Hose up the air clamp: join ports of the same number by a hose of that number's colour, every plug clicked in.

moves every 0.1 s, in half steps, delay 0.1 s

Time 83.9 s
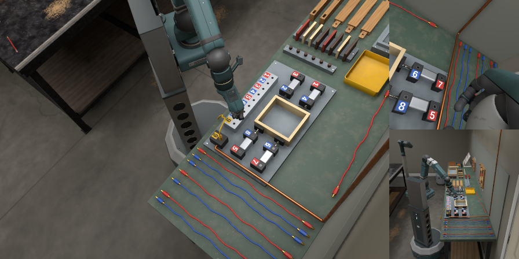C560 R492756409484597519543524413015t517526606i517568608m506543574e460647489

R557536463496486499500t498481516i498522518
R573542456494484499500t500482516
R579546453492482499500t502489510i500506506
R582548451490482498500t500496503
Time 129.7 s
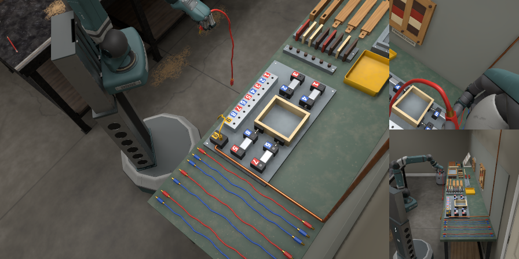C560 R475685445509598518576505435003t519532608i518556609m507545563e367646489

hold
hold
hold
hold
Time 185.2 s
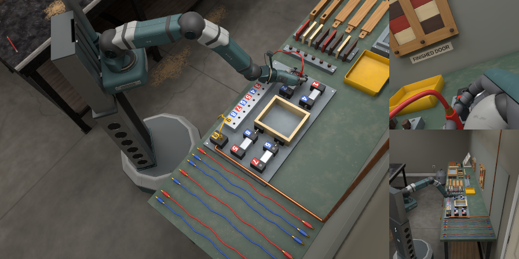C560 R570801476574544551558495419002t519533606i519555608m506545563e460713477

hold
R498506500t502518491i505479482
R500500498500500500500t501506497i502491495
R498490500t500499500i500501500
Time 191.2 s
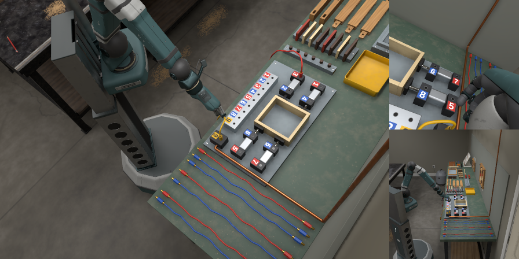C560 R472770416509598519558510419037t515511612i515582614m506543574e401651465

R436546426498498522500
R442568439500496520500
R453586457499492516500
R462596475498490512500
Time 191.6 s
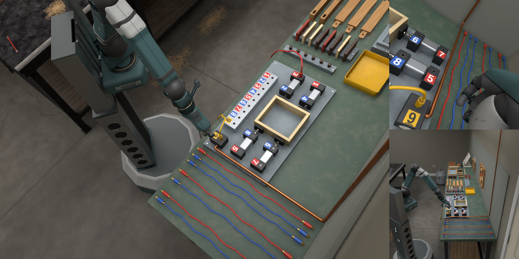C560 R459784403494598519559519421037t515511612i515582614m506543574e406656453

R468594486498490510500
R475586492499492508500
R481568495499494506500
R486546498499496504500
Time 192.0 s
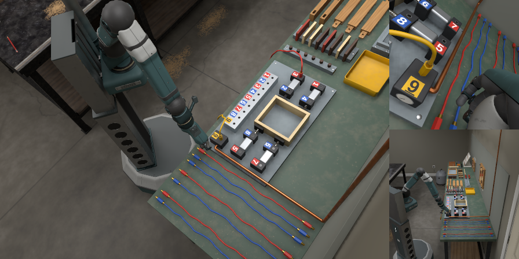C560 R454802401487598518562522425037t515511612i515582614m506543574e414666442

R492522499
hold
hold
hold
hold
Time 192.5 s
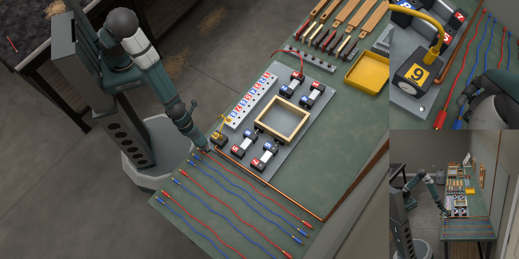C560 R453805401486597517563522425037t515511612i515582614m506543574e415668440

R514508488500498500500
R531518475
R543526463500496500500
R548530458
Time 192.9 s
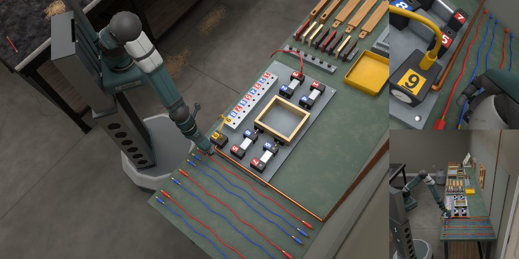C560 R458808396485597517564523426037t515511612i515582614m506543574e418672437

R543530463500498500500
R533528473500498500500
R519524487
R504522499
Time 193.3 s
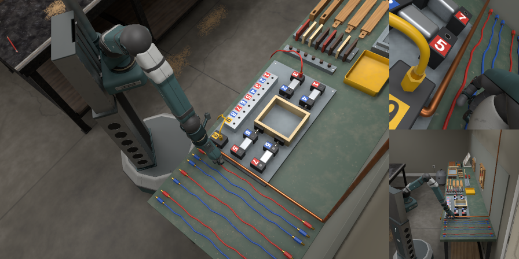C560 R465815390484597517565523427037t515511612i515582614m506543574e423680432

R485512514
R467504529
R452504542500502500500
R445504549
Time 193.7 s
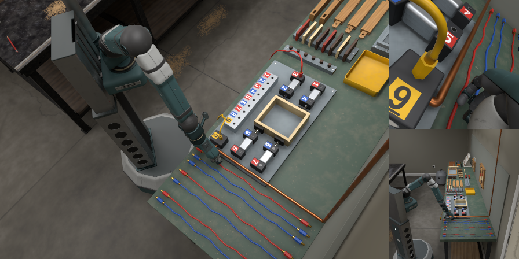C560 R460816395486598516565521427038t515511612i515585613m506543574e422678433

R440504550502504502500i501497500
R440504550i501496500
R441504548502504502500
R445504547
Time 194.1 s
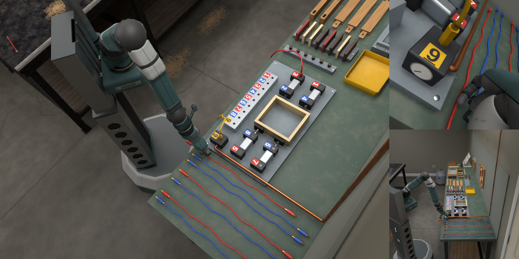C560 R448816405486598516563521425037t515511612i515583613m506543574e418674435

R452504540502502502500i500497501
R464502530502502502500i500497501
R478502519
hold
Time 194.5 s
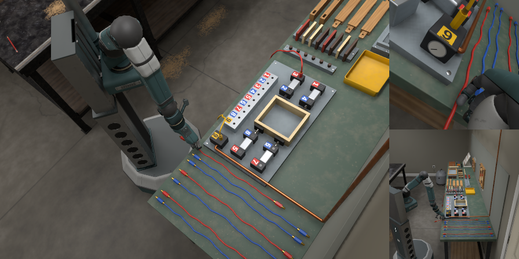C560 R441816411486598516562521425037t515511613i515582613m506543574e416672436

Ri500497500
R495504503
hold
hold
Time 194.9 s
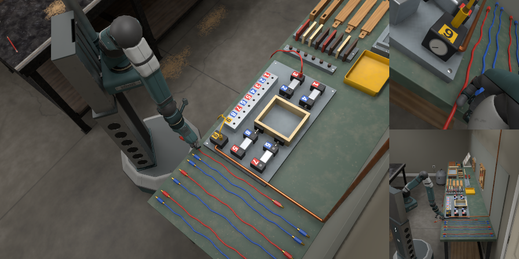C560 R441816411486598516562521425036t515511613i515582613m506543574e416672436

hold
hold
hold
R495484503502504500500t501510494i501490495
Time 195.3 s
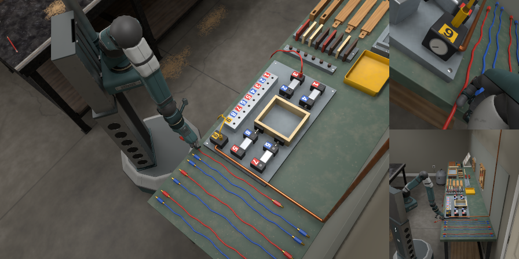C560 R441816411486598516562522425036t515511613i515581613m506543574e416672436

R493468505504508499500t502512494i502489495
R487478504507516497500
R483500503513526498500i501494498
R482514501514532498500t500501499
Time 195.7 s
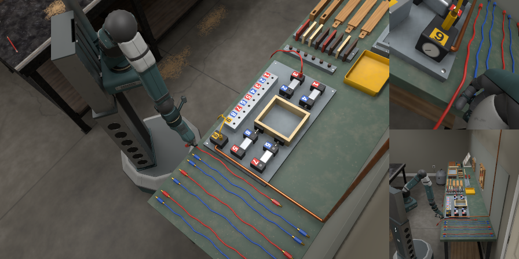C560 R439812413490597523553525419019t517523607i517570608m506543574e413669437

R480516500515534497500
R479516502513534496500t500501500
R477516502513534498500i500498500
R477518502514534498500t500507498i501493497m500500498
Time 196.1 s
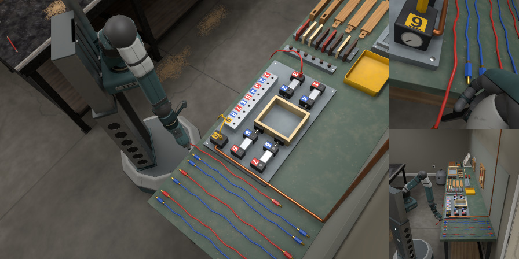C560 R435816414500594535531533411017t517524606i517567608m506543574e412671434

R479518502513534498500t500503499i500498499m499500500
R479518502513534498500t500501500i500502500m500500501
R479516502512534500500t500499501i499504502
R479516502512534500500
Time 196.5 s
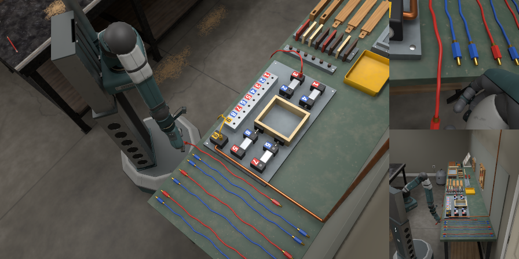C560 R431820415511590543507542410014t517527606i517566607m506543574e412674430

R477518502510534500500
R479516502510532500500
R481514503508528499500
R486512502506522499500
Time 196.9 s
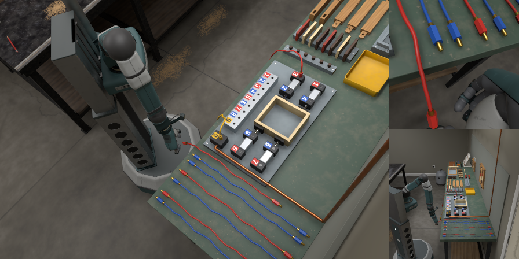C560 R427823415522586545486549414014t517527606i517567608m506543574e410677427

R489508502504516501500
hold
R498500500502502500500
hold
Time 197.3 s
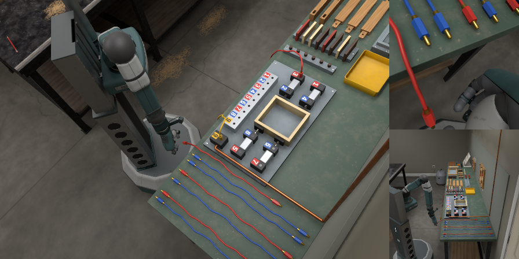C560 R426824416526585546479551416014t517527606i517567608m506543574e410677426

hold
R506518503494498497500
R513536506489498494500
R521540508489496494500
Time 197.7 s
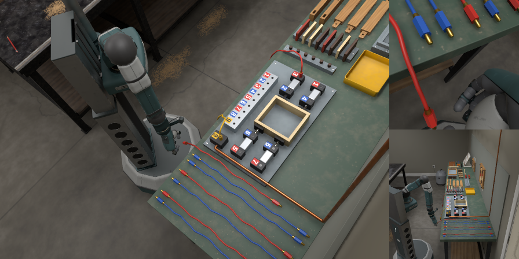C560 R427827416526586544481549415014t517527606i517567608m506543574e411679425

R525534508493494495500
R525526508496492497500
R523516506498492500500
R514508502
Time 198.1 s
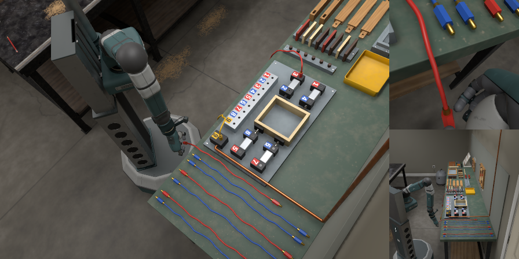C560 R433834417527587541487546412014t517527606i517567608m506543574e418687423

hold
hold
hold
R502500500t501505500i501495500
R502500500500502500500
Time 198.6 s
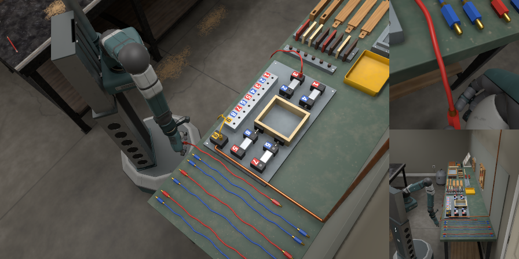C560 R433834418527587541487546412013t517527606i517566608m506543574e419688423

Ri501495500
Ri500495500
Rt500501500i500495500
Rt499497500i500495500
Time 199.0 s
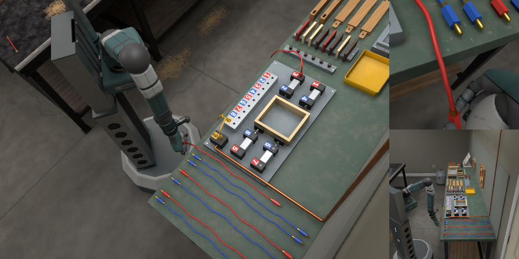C560 R433834418527587541487546412006t518532606i518561608m507543574e419688423

Ri501495500
Rt500501499i500499499
Rt501505499i501498498m500500498
Rt501507498i501497497m500500497
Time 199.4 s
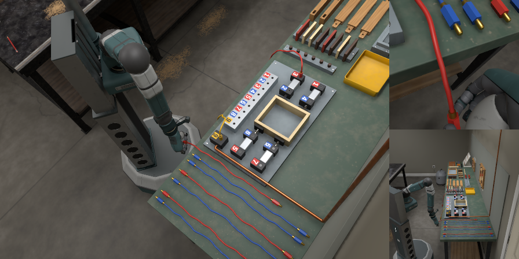C560 R433834418527587541487546412006t517530606i518557608m507543574e419688423

Ri501496497
Rt500505498i501494497m500500497
Rt500507497i501491496m500500497
Rt501513494i502485492m500500497
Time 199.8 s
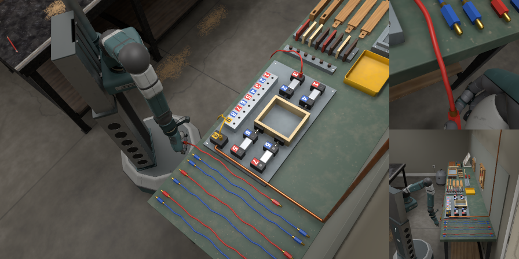C560 R433834418527587541487546412003t518533606i519558608m507543570e419688423

R502496498t502520488i504479485m500500497
R507476495498498500500m500500497
R510452492498496500500t503522487i503478484m500500497
R514428488498496500500m500500497
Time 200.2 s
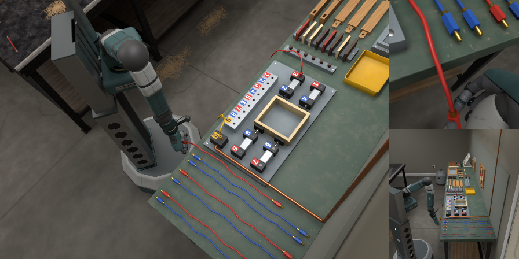C560 R434829417527587541488545411002t517534606i519558609m507544567e417683426

R521410483496494499500i504478483m500500497
R524400482494492499500
R524398482494492499500
R524398482494490499500m500501499
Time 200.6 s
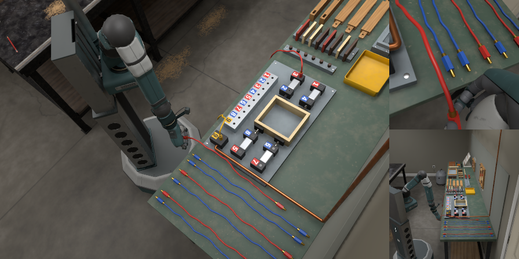C560 R438811413526588539493542410002t517534607i519557609m507544564e412669435

R524396480494488499500
R524396480492486499500
R522398479490484498500
R522398478490482500500
